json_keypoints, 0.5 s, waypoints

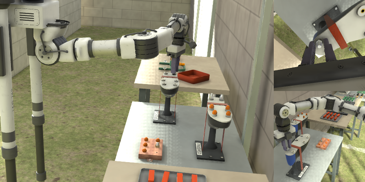R 714 315 913, 0 1 -100, -36 -93 -1, 22. Base. Camera 694 -1419 1390, -8 94 -32, 99 10 5
{"arm": {"points": [714.4, 313.9, 1032.8, 721.7, 334.6, 913.0, 706.6, 295.7, 912.6]}, "base": [0.0, 0.0, 0.000]}

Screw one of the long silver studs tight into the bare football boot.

{"arm": {"points": [714.3, 314.1, 1032.6, 708.4, 323.4, 912.6, 720.0, 307.1, 912.5]}, "base": [0.0, -0.1, 0.000]}
